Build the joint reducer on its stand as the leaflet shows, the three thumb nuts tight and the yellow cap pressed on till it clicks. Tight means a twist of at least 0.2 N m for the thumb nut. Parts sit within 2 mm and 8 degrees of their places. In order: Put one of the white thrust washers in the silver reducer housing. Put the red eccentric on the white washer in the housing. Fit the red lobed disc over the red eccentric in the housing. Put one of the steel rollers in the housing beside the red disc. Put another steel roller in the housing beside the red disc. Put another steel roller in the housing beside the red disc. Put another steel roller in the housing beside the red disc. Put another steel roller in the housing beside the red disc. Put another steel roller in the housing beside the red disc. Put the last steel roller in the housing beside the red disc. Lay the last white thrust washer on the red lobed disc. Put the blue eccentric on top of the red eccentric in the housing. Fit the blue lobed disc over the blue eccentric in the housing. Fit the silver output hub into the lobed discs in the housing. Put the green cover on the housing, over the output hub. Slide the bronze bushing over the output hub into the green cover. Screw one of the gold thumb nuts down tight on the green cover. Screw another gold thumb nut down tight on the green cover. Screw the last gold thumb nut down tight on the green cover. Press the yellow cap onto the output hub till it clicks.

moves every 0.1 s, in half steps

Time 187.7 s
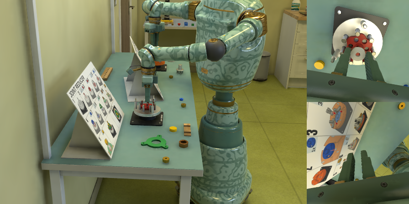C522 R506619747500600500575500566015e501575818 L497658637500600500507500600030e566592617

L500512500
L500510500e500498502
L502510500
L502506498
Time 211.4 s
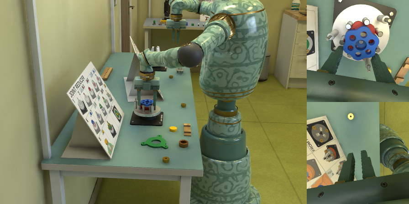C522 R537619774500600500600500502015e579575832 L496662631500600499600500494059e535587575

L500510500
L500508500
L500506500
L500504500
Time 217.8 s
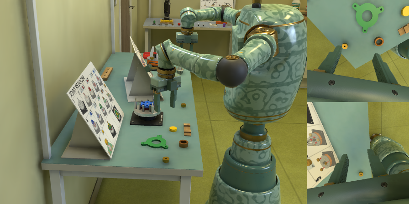C522 R548629730500600508600500503040e606576767 L512636561499600500579500561065e558580504

R504540628510510500500
R504538628512510501500
R502538629512510501500
R502538625512510501500
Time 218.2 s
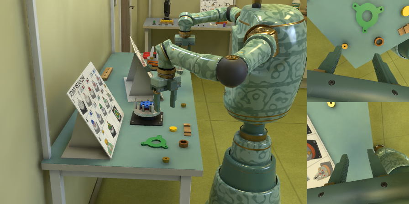C522 R548637757501599515600500496040e617575768 L512636561499600500579500561065e558580504

R502540627510510500500
R504540628510510500500
R502538627512510501500
R502538627512510501500
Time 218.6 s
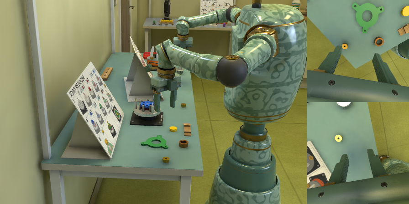C522 R549646784503598521599500488040e618576768 L512636561499600500579501561065e558580504

R502538627512510501500
R503538623510510500500
R502538617511508498500
R500536598510506500500
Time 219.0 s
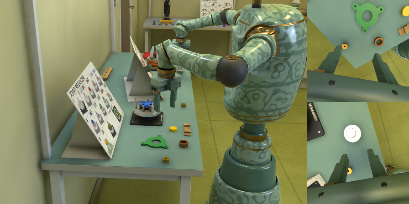C522 R549654810506596527598499481040e611580768 L512636561499600500579501561065e558580504

R500534578508506500500e454516494
R500528549
R496520528504502501500
R498512510
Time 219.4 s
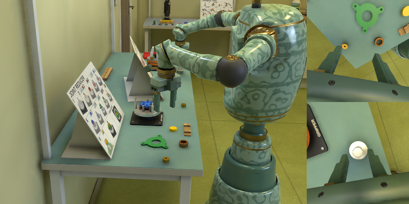C522 R550660819507595529598499479040e604583766 L512636561499600500579501561065e558580504

hold
hold
hold
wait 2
R498500500
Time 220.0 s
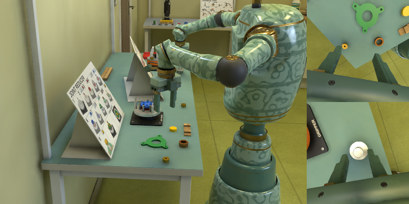C522 R549660819507595530598500479040e603583766 L512636561499600500579501561065e558580504

hold
hold
hold
R502520500500490500500
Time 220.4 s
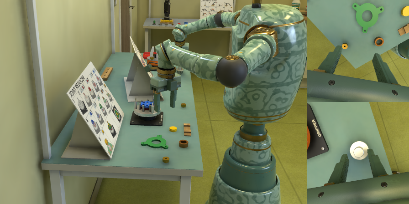C522 R549660819507595530598500479040e603583766 L512636561499600500579501561065e558580504

R504540501500484500500
R504546501500488500500
R502536502
R500520500
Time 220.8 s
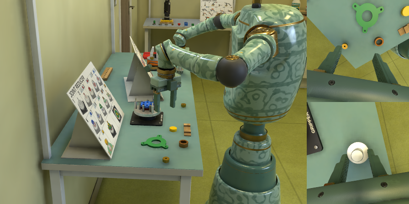C522 R549669819504595530599500487040e601586766 L512636561499600500579501561065e558580504

hold
hold
hold
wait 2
R502498500
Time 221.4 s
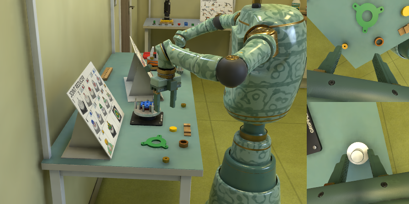C522 R549670819504595530599500486040e601587765 L512636561499600500579501561065e558580504

hold
hold
hold
R500500500500500500460
hold
